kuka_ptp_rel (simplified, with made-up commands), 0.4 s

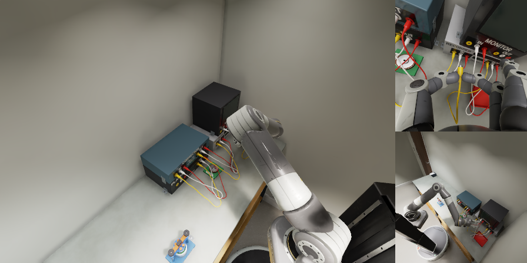R joints 41 57 -56 109 94 74 -74, 260 -642 179, 53 -47 -71, -38 -88 30, 3, tips 0 -16 160, 30 95 177, 0 11 162, -30 95 177. Torso joints 822. Base. Camera 379 271 1017, 10 -74 -67, -99 -13 -1

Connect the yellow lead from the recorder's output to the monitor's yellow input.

PTP_REL {A1 -5.91, A2 7.41, A3 0.13, A4 -7.72, A5 13.61, A6 -16.31, A7 17.69}
GRIP(0.0)
